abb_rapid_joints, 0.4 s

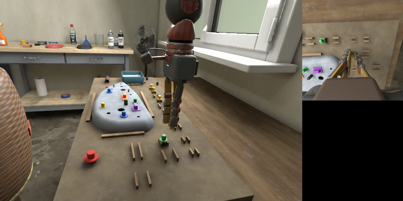R joints 30 23 36 85 0 36 -7, 535 -295 100, 0 0 -100, -39 -92 0, 10. Torso joints 270. Base. Camera 235 -586 326, 56 73 -39, 81 -59 5
MoveAbsJ [30.4,22.8,35.9,84.8,0.2,36.0,-7.5], vmax, fine, tool0;
g_MoveTo 10.3;
Set_torso [269.9];
Set_base [0.0,0.0,0.0];

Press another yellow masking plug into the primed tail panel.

MoveAbsJ [22.7,15.1,39.5,94.4,0.9,30.9,-0.3], vmax, fine, tool0;
g_MoveTo 0.2;
